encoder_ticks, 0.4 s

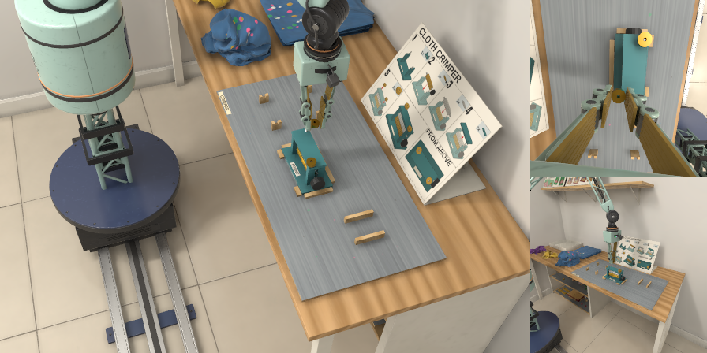R joints 48 46 106 0 27 -130, 532 -568 154, 0 -1 -100, -99 15 0, 26. Torso joints 221. Base. Camera -24 -1633 1385, 23 58 -78, 94 -35 2
2600,2571,3258,2045,2359,570,26,221,0,0,2048

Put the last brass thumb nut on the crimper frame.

2600,2560,3287,2045,2345,217,0,221,0,0,2048
